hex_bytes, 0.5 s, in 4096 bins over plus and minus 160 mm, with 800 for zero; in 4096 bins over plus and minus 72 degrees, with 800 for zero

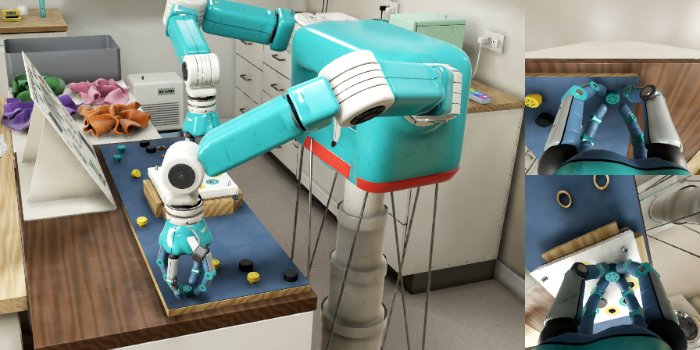R -117 572 1424, 1 100 1, 69 0 -72, 18, tips 0 -15 123, 16 0 123, 0 17 123, -16 0 123. L -110 617 991, 0 100 1, -42 1 -91, 28, tips 0 21 123, 21 0 123, 0 -21 123, -21 0 123. Base. Camera 656, 1 39 92, 100 -3 0

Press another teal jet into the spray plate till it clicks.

80380674D800800800E4780081F8037E98008068007D780581D8008057F87FB7CE800800800FD780074D7AD71580078E8008EB78F8E1800794800800800
